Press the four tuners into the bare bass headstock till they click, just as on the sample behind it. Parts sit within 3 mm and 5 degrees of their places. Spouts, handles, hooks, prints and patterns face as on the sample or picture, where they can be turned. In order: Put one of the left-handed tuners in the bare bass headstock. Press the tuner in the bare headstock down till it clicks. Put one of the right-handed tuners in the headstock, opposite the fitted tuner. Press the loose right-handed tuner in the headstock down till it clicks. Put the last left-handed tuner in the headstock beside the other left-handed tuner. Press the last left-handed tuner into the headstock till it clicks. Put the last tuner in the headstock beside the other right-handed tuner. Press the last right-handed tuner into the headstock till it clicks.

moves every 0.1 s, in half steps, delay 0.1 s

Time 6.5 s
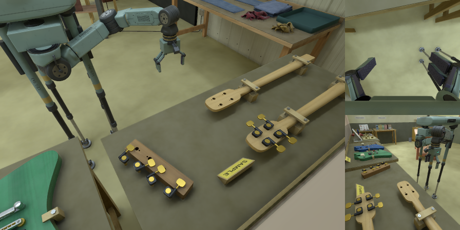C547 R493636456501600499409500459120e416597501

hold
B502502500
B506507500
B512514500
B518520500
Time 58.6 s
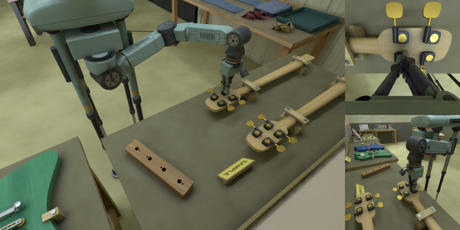C547 R558642420500600500416500446000e491603477

R500496500500500500540e514538496
R498474499501500498540e505512497
R494442500499500496540e499482496
R473422500500500487540e481464513
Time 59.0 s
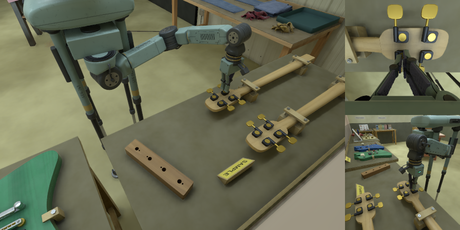C547 R557636421501600500416501446010e492606476

R450422499500500479540
R430428501501500471540
R422438503498500466540
R428450503499500470540
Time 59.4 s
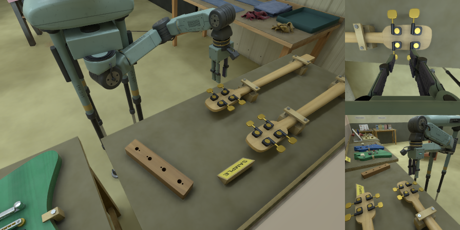C547 R544621421522598500418518446045e481599486

R445462502498500479540e451482535
R466478500500500487540e464480520
R487494500499500496540e483488507
R498500499500500500540
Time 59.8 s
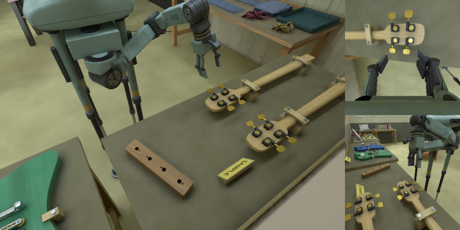C547 R536615421533594500421527445081e474596491

R500502500499500502539
R500500500
hold
hold
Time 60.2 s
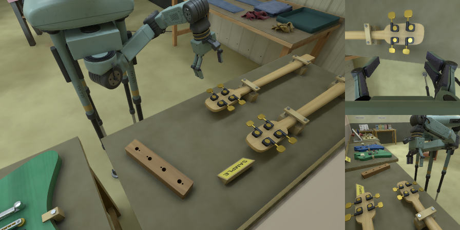C547 R536615421532595499421527445116e474596491

hold
hold
hold
hold
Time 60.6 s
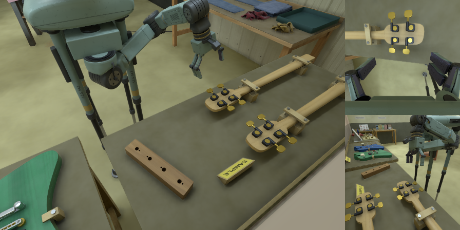C547 R536615421532595499421527445120e474596491

hold
hold
hold
hold
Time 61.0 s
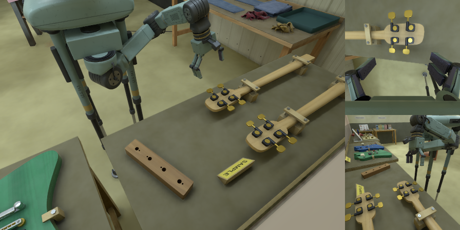C547 R536615421532595499421527445120e474596491

done
